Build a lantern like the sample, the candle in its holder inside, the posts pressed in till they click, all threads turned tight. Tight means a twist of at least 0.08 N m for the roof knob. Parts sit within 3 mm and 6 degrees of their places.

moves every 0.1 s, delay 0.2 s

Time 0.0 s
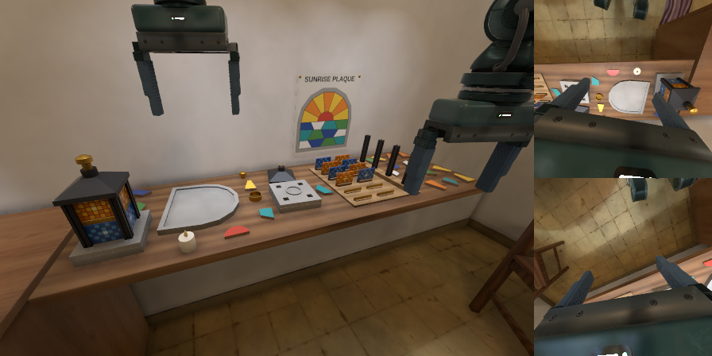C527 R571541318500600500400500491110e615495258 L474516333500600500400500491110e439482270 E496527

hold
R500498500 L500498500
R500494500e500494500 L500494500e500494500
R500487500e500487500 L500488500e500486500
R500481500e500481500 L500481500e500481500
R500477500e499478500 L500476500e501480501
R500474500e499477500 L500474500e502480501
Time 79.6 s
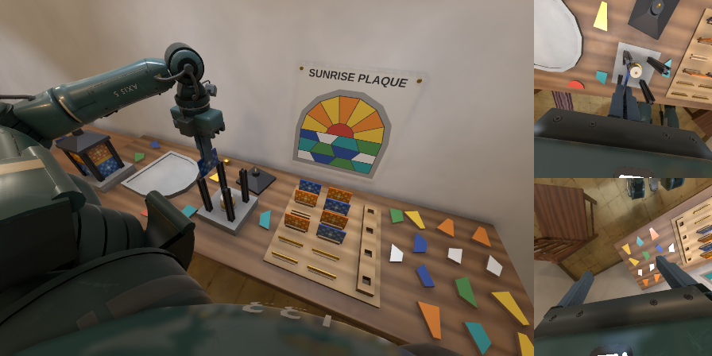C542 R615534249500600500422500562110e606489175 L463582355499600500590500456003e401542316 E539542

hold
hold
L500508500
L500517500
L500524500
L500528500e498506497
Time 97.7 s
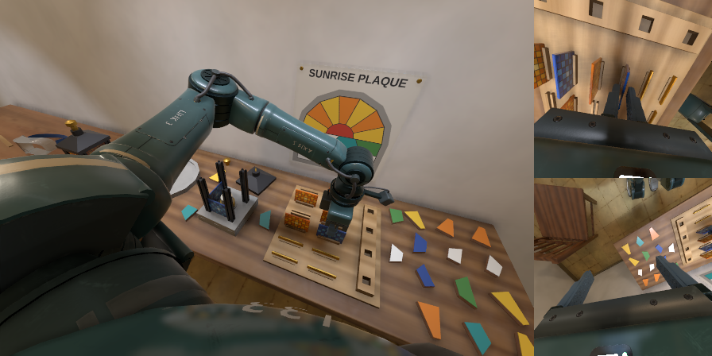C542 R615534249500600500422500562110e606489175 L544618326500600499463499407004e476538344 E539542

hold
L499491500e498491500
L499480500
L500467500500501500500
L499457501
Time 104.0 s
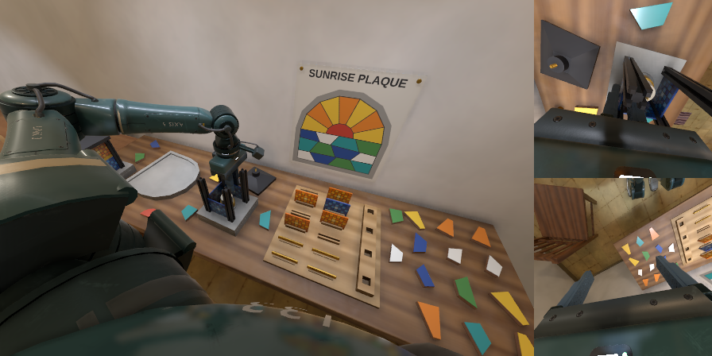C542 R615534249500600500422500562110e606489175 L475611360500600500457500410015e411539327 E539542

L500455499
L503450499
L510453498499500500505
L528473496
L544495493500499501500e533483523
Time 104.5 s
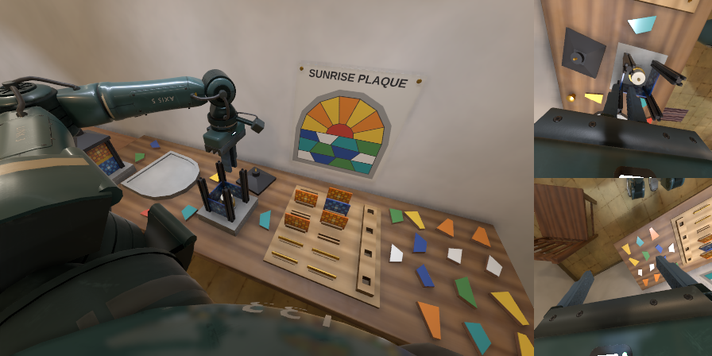C542 R615534249500600500422500562110e606489175 L477589360500600500457500410016e410536326 E539542

L553509492
L554512492500498500500
L553514491
L553513492
L554513492500499499500e550494515
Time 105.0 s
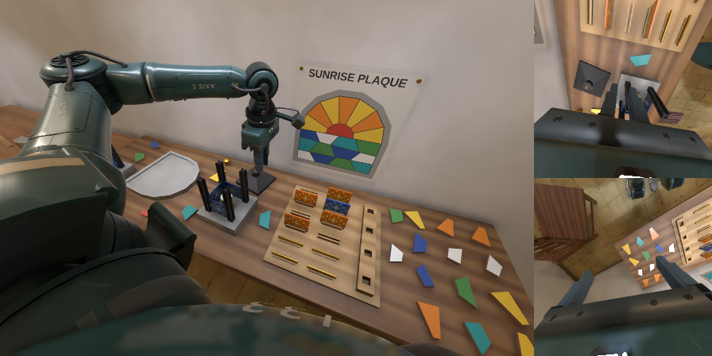C542 R615534249500600500422500562110e606489175 L503591356499600499459499409020e431530339 E539542

L553513492
L553513492500499500500
L553513492500498500500
L553512492
L552514492501499499500
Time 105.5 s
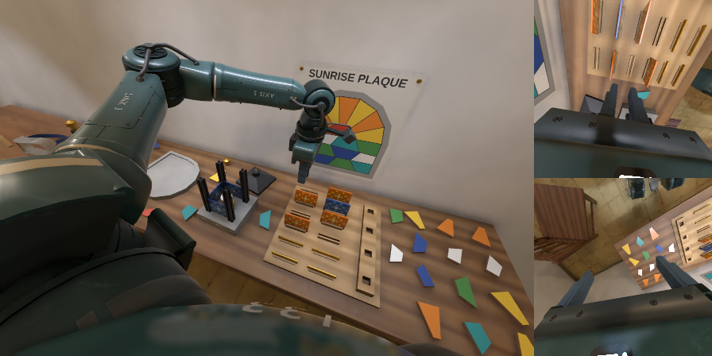C542 R615534249500600500422500562110e606489175 L535598352499600499461498408020e459529345 E539542

L547519493501499499500
L538524495500499499500
L522524497
L508521499
L501514501
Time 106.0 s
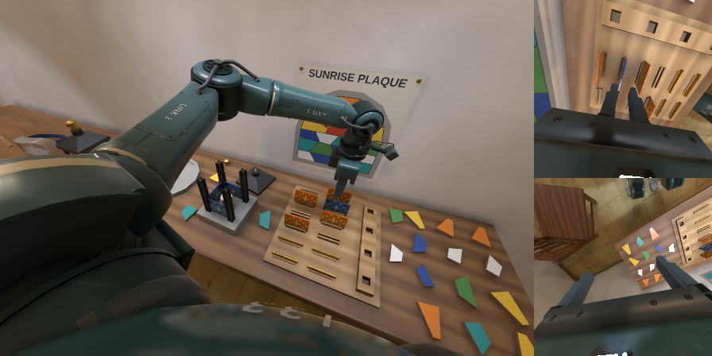C542 R615534249500600500422500562110e606489175 L554609349499600499462498407020e481535343 E539542

L500507501
hold
L499501500
hold
hold
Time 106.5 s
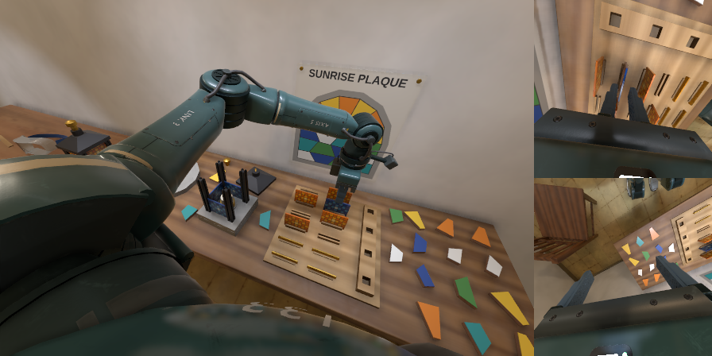C542 R615534249500600500422500562110e606489175 L554612349500600499462499407020e482537343 E539542

hold
L500507501e503498499
L500513501e504502499
L500514500e502507500
L500513500
L499509500
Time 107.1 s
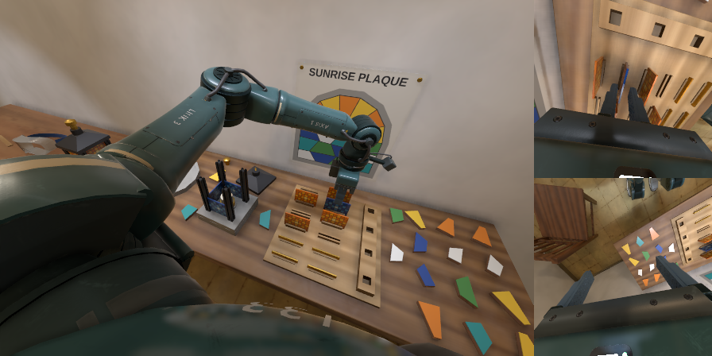C542 R615534249500600500422500562110e606489175 L554616349499600499462499407020e482538343 E539542

L500505500
L500501500
L500500500500500500480
hold
hold
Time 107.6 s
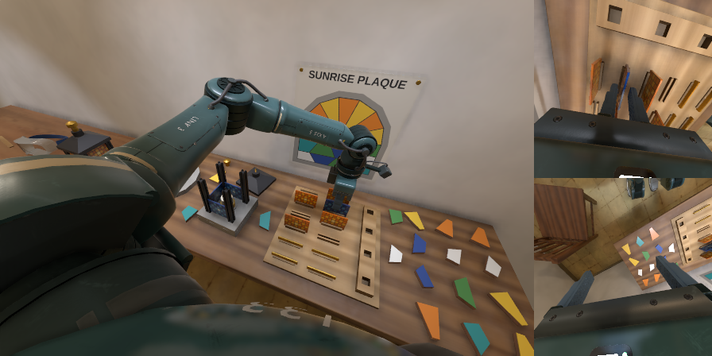C542 R615535249500600500422500562110e606490175 L554620349500600499462499407019e483541343 E539542

L500500500
hold
hold
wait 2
L500491500
L500481500500499500500
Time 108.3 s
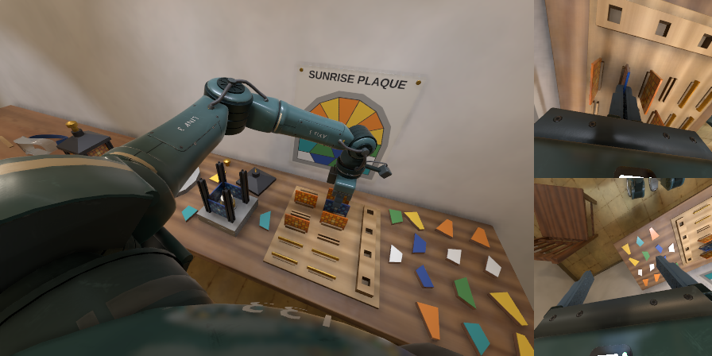C542 R615535249500600500422500562110e606489175 L554620349500600499462499407003e483541343 E539542

L499470500500493500500
L496463499500486500500
L491460500500483500500
L485462499500482501500
L478465499500482501500
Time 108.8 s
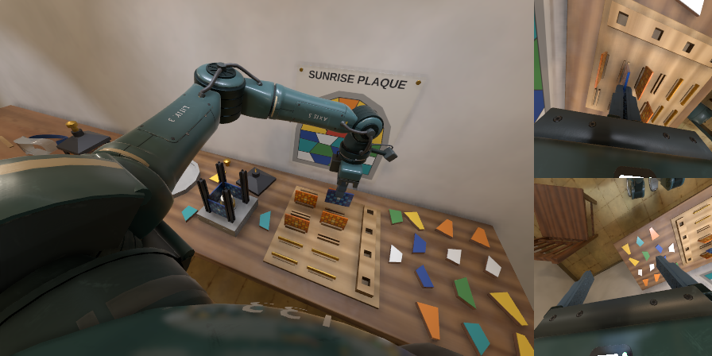C542 R615535249500600500422500562110e606489175 L551602349500600499482500402003e478533343 E539542

L472469499500482500500
L466475500500482500500
L463480500500482501500e464487499
L462483499499482501500e463488497
L462483499499482501500e461492496
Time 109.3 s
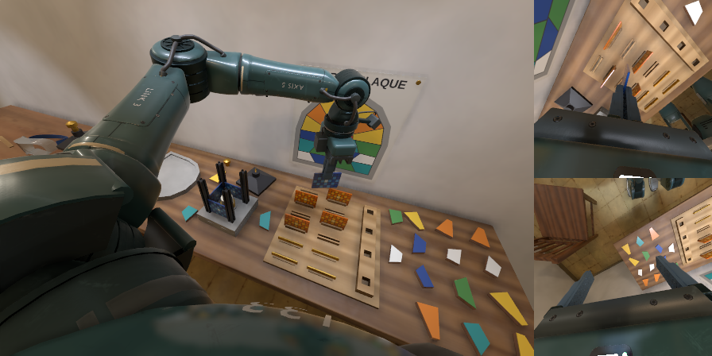C542 R615535249500600500422500562110e606489175 L536588349500600500512500401003e462524344 E539542

L461483499500482500500
L461484499500482500500
L462484499500482501500
L462483499500482501500
L462483499500482501500
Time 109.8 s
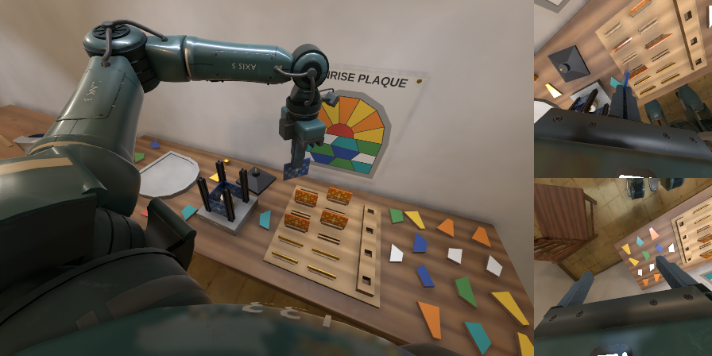C542 R615534249500600500422500562110e606489175 L514578348500600500547500412003e441521340 E539542

L461484500500482501500
L461484500500482500500
L461484499499482500500
L461486499499482501500
L462492499500482501500
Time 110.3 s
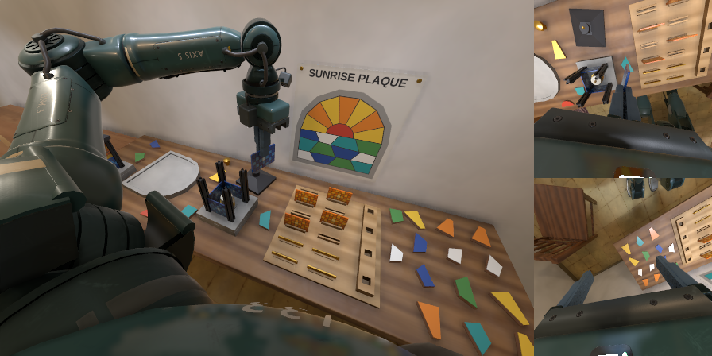C542 R615534249500600500422500562110e606489175 L493569347500600499574499433003e422525333 E539542

L468508500500483501500
L477522500500484501500
L488526500500488501500
L496520500500493500500
L499513500
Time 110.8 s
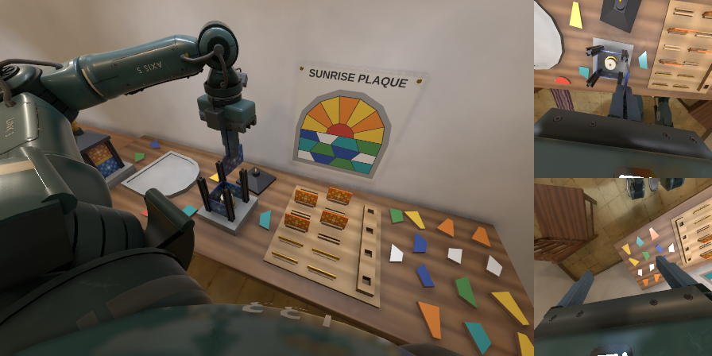C542 R615534249500600500422500562110e606489175 L481575347499600500589501454003e410533326 E539542

L500508500
L500504500
L500502500
hold
hold
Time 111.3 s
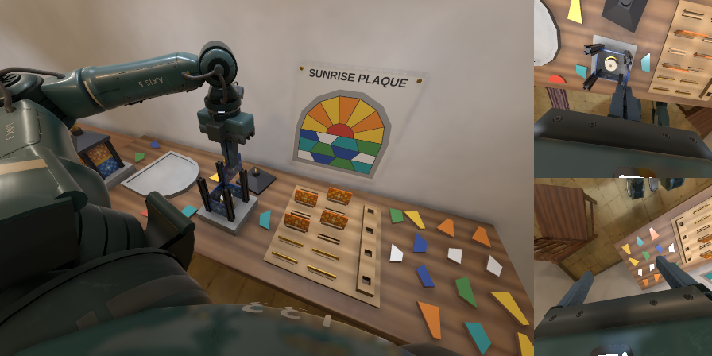C542 R615534249500600500422500562110e606489175 L480579347499600499590500456003e409534325 E539542

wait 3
L501503500
L502507499
L501508499
L500507500500499500500
hold
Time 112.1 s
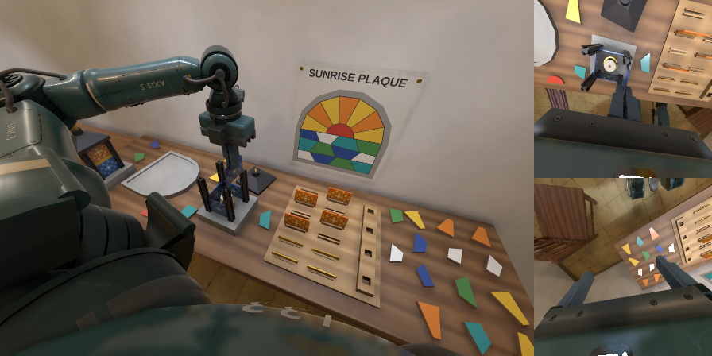C542 R615534249500600500422500562110e606489175 L481582346499600499590500456003e409535325 E539542

hold
hold
L500508500
L500517500
L501525500
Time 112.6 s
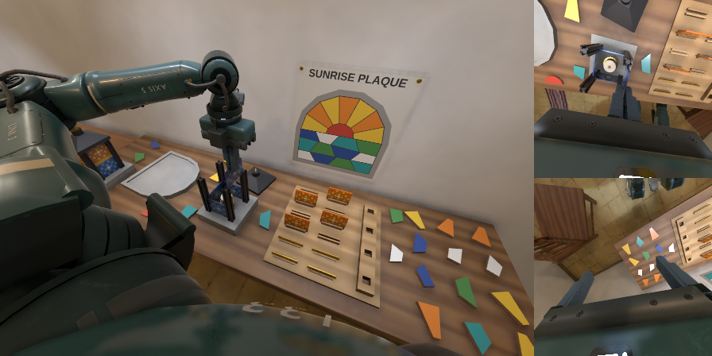C542 R615534249500600500422500562110e606489175 L481584347499600499590500457003e409535325 E539542

L501529500
L501531500
L501531500
L501531500
L501530501e503501502
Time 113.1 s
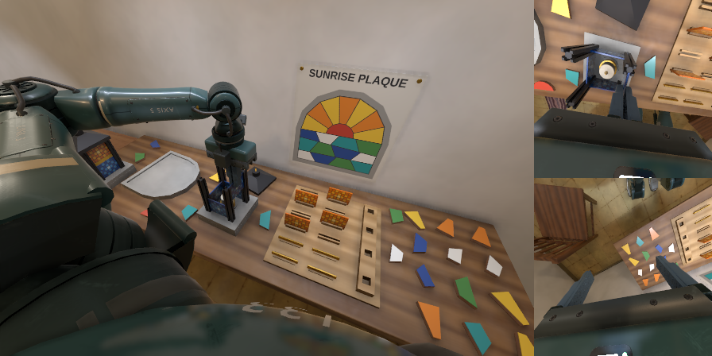C542 R615534249500600500422500562110e606489175 L481600346499600499590500457003e409537325 E539542

L501525501e504499502
L501519501e503500503
L501514501e503500502
L501510501
hold
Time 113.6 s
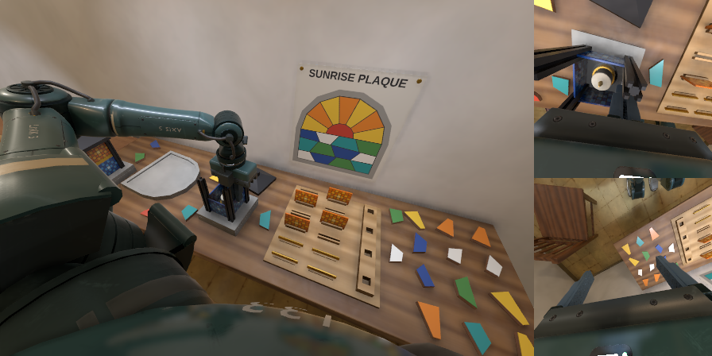C542 R615534249500600500422500562110e606489175 L480612346499600499590500457003e411538327 E539542

hold
hold
L500500500
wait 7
L500500500500500500512
hold
hold
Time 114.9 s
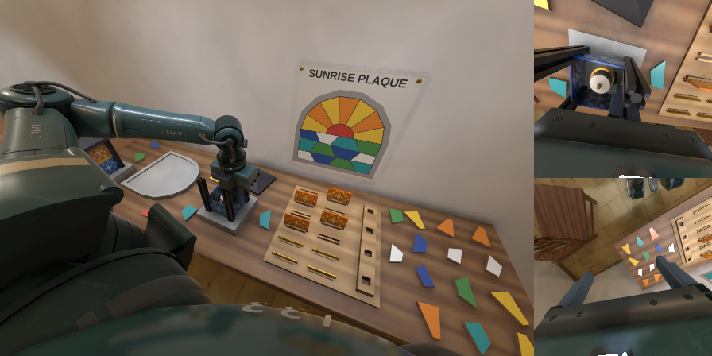C542 R615534249500600500422500562110e606489175 L480612346499600499590500457008e411538327 E539542

hold
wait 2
L500491500
L501480500
L501466500
L501456500
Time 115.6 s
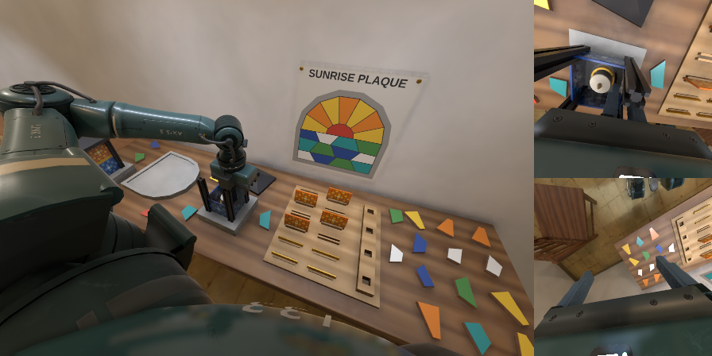C542 R615534249500600500422500562110e606489175 L480610346500600500590500457015e410538326 E539542

L500455500500502500500
L500459499500505500505
L503465497500511500500
L508472495500516501500
L516484490500519501500
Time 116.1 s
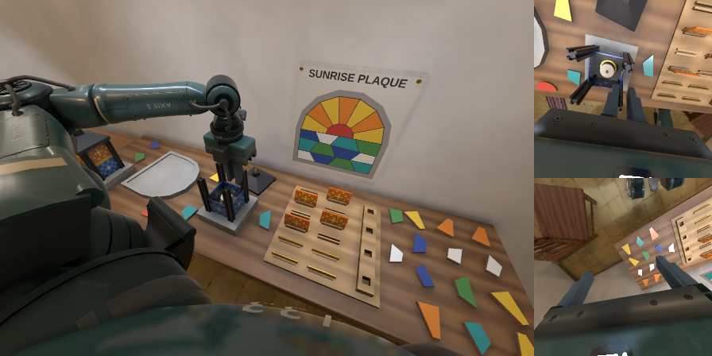C542 R615534249500600500422500562110e606489175 L481588346500600500588500452020e409536325 E539542

L522496486499519500500
L524506485499519500500e517487512
L524511485500519500500
L523514485500519500500
L523515485500519500500
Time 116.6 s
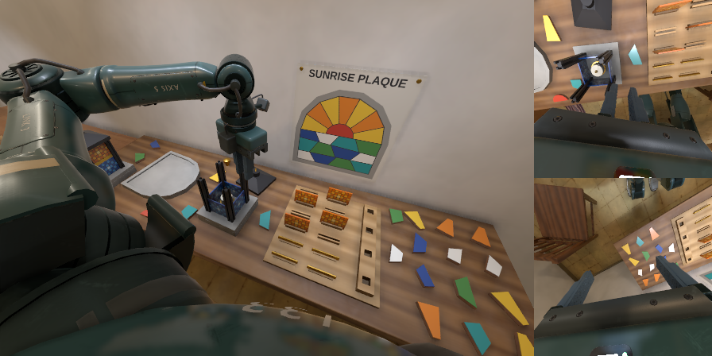C542 R615534249500600500422500562110e606489175 L491584340499600500566500425020e418530331 E539542

L523514486500519499500
L523514486500519499500
L523515485499519500500
L522515485500519500500
L521517487500519499500
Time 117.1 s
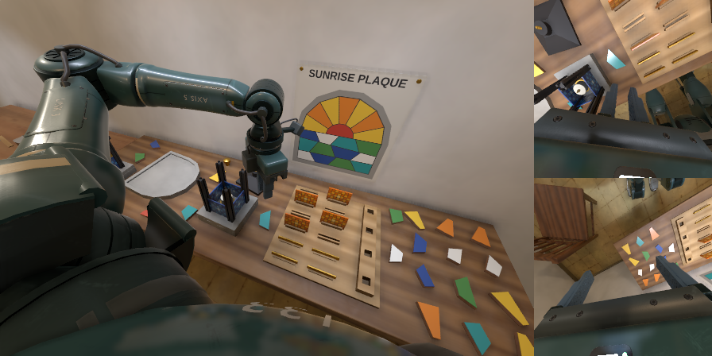C542 R615534249500600500422500562110e606489175 L503592332499600500536500407020e431528338 E539542

L520519487500519499500e526499508
L518522489500519500500
L515524491500519500500
L512527493499519500500
L509528494499519500500
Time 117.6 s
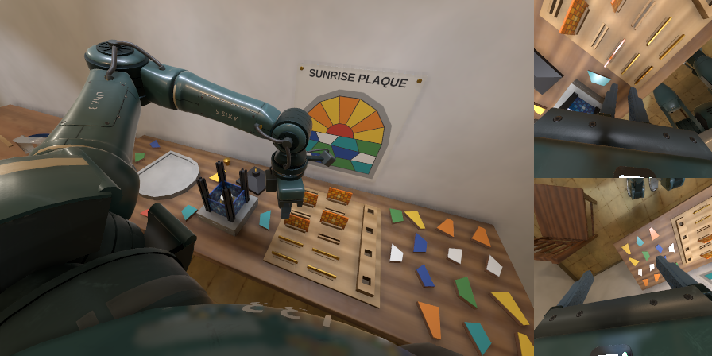C542 R615534249500600500422500562110e606489175 L514602326499600500501500400020e445528343 E539542

L507529496500519499500
L505529498500518499500
L502526499500513500500
L500521499500508500500e508507501
L500513500
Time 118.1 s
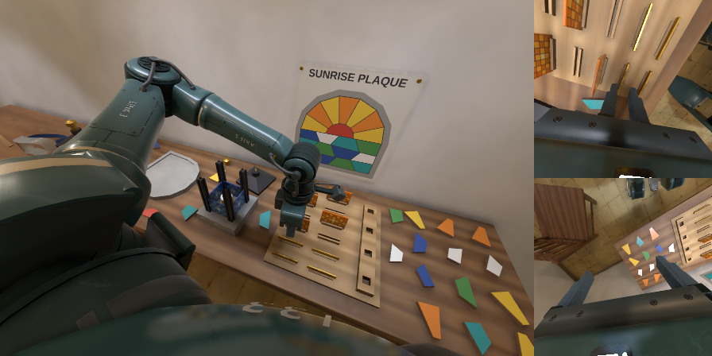C542 R615534249500600500422500562110e606489175 L518617323499600499467499405020e452535345 E539542

L500507500
hold
hold
hold
hold
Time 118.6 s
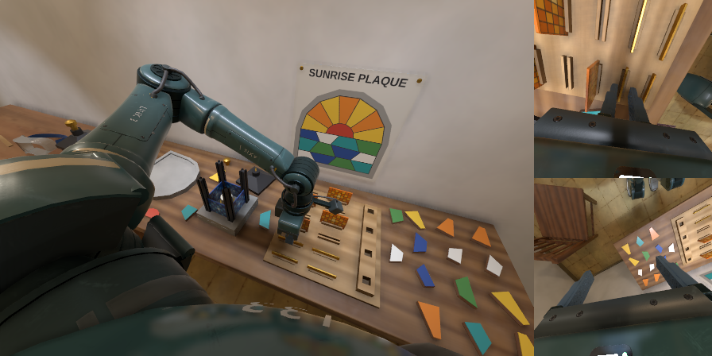C542 R615534249500600500422500562110e606489175 L518622323499600499463499407020e453536345 E539542

hold
L499504500500501500500
L499508500
L499510500
L500509500
L500506500
L500503500
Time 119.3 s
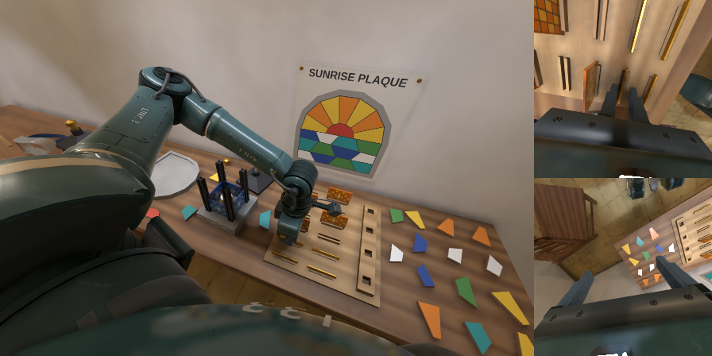C542 R615534249500600500422500562110e606489175 L518626323499600499462499407020e454538345 E539542

hold
hold
L500500500500500500480
hold
hold
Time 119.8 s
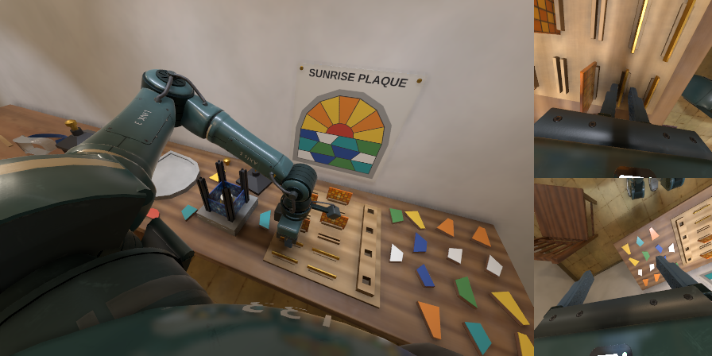C542 R615534249500600500422500562110e606489175 L518627323499600499462499407019e454538345 E539542

hold
hold
hold
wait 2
L500492500500499500500
L500482500500497500500
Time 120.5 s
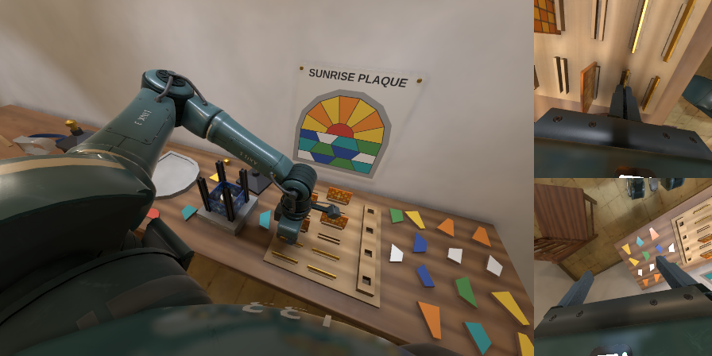C542 R615534249500600500422500562110e606489175 L518627323499600500462499407003e454538345 E539542

L500469500500492500500
L499459500500486500500
L500454500500483500500e488477497
L500453500500482500500e491477496
L500452500500482501500e491478496
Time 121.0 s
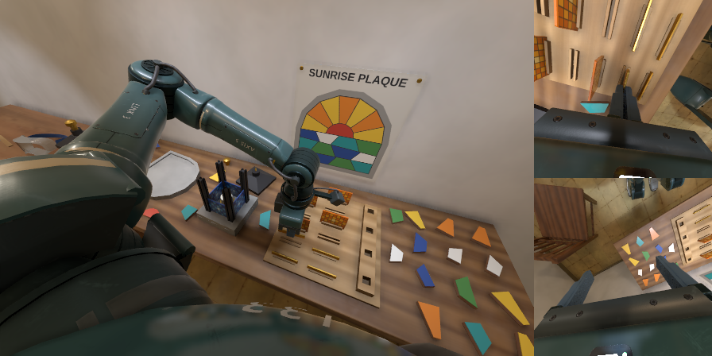C542 R615534249500600500421500562110e606489175 L518610323500600500480500402003e449531344 E539542

L499452500500482501500e492480495
L497452501500482500500e488482494
L493454503500482500500e485483493
L484459509500482500500
L475466515500482500500
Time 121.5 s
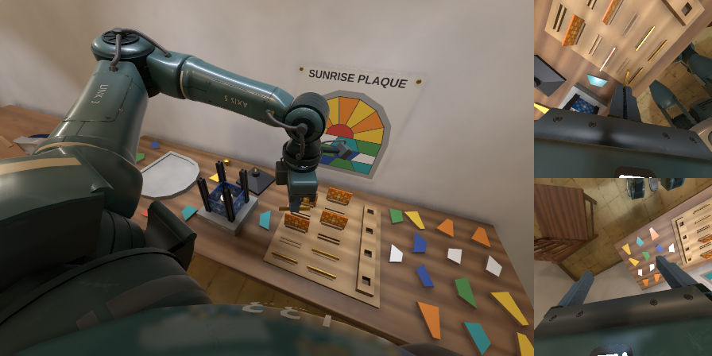C542 R615535249500600500422500562110e606489175 L517587324500600500510500400003e443521341 E539542

L467478520499482500500
L462488523500482501500
L459495524500482501500
L459498524500482501500
L458499525500482500500
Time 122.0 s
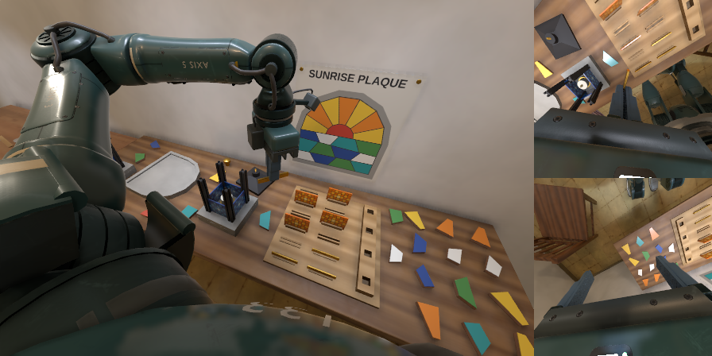C542 R615535249500600500422500562110e606489175 L498574334500600499545499411003e423525334 E539542

L458498525501482500500
L459498525501482501500
L459499525500482501500
L460504524500482501500
L462510523500482501500
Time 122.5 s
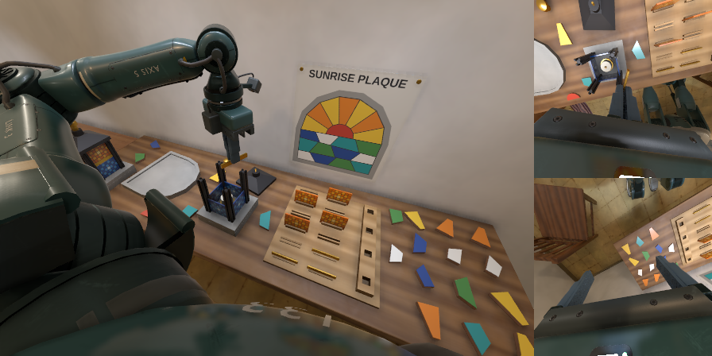C542 R615535249500600500422500562110e606489175 L476573347501600499573499431003e407536323 E539542

L470521518500483501500
L480530513500484500500
L490529506501489500500e493510491
L497522502501494500500e497507495
L500513500e499503498
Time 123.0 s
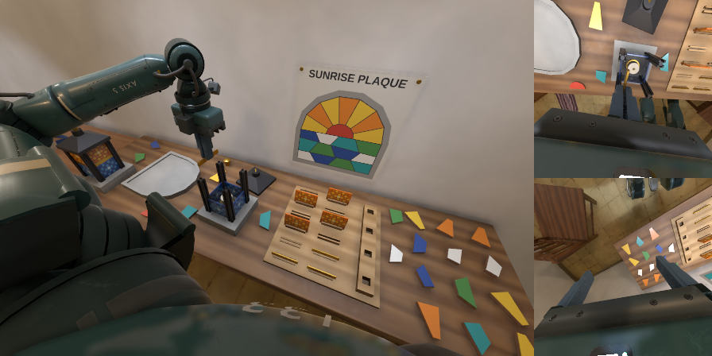C542 R615534249500600500422500562110e606489175 L462583355500600499589499455003e400542315 E539542

L501507500e500500499
L501504500e500501499
L500503500
L500501500
hold
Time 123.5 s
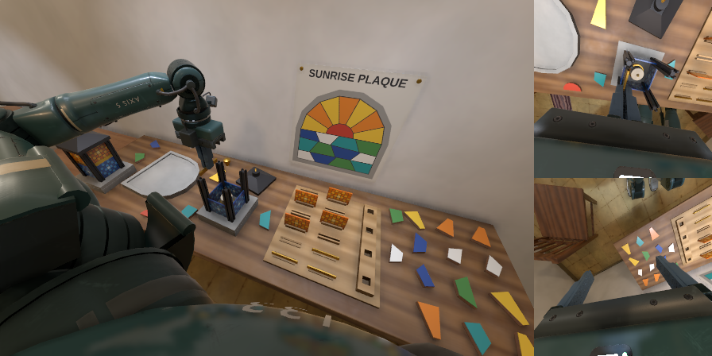C542 R615534249500600500421500562110e606489175 L462588355500600500590500456003e400543315 E539542

hold
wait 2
L501503501
L501506501
L501508500
L500507500
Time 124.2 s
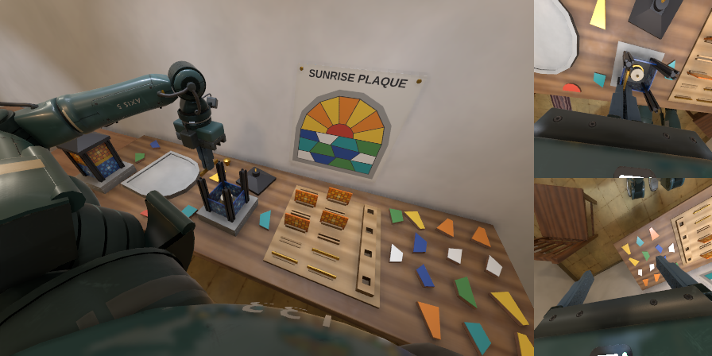C542 R615534249500600500422500562110e606489175 L462589355500600500590500456003e400543315 E539542

L500504500
hold
hold
L500508500
L500516500
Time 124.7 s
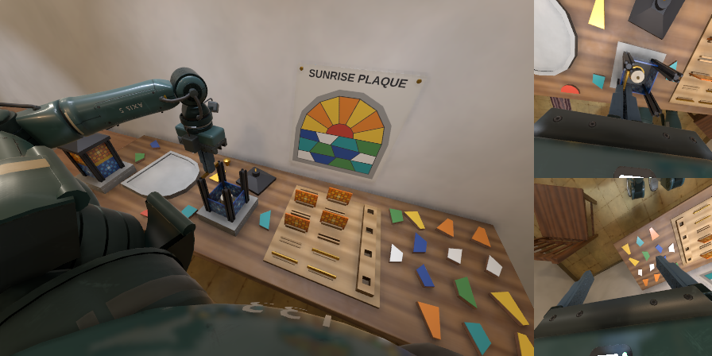C542 R615534249500600500422500562110e606489175 L462591355500600500590500456003e400543315 E539542

L500524500
L500528500
L500526500
L501520500
L501513500
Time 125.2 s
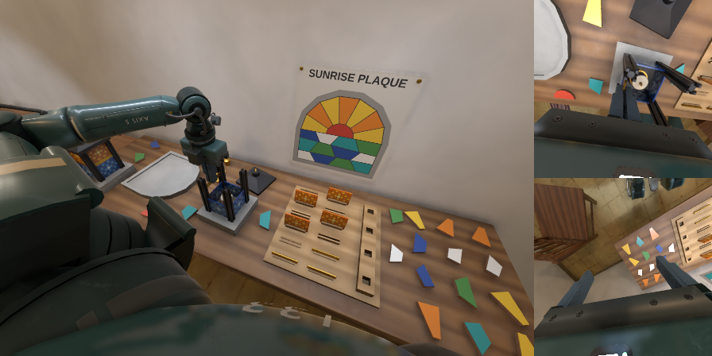C542 R615534249500600500422500562110e606489175 L462603355500600499590500456003e399543314 E539542

L500509500
L500505499
hold
hold
L500501500500500500512
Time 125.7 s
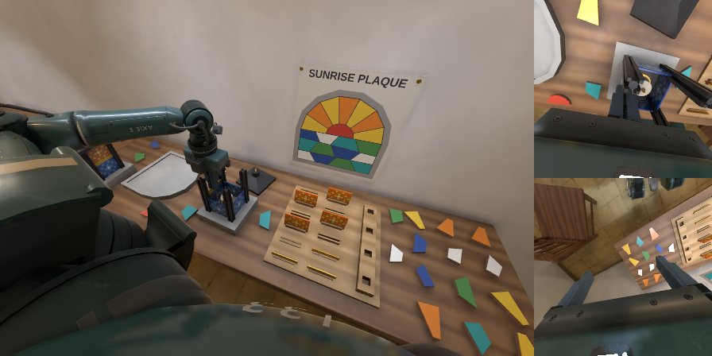C542 R615534249500600500422500562110e606489175 L462607355500600500590500456003e400543315 E539542

hold
hold
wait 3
L500500500
hold
hold
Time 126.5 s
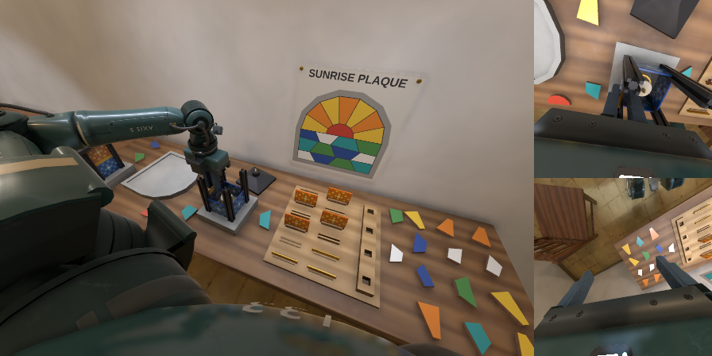C542 R615534249500600500422500562110e606489175 L462608355500600500590500456015e400543315 E539542

hold
L500491500
L500480500
L500468500
L500459500500501500500
L501456498499505500500
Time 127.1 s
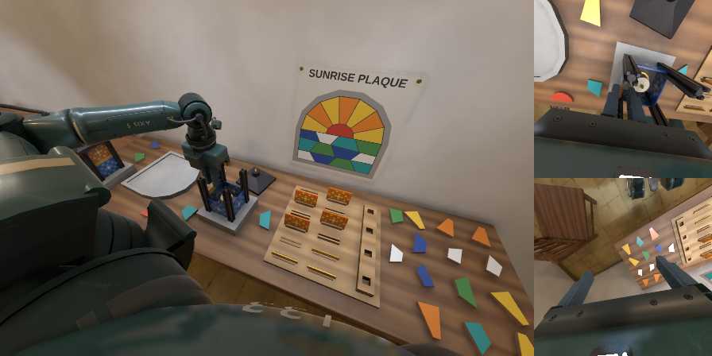C542 R615534249500600500422500562110e606489175 L462600355500600500590500456015e399543314 E539542

L504460496499510500505
L512470490500515500500
L520481483500518500500
L525494478500518501500
L527505476500518501500
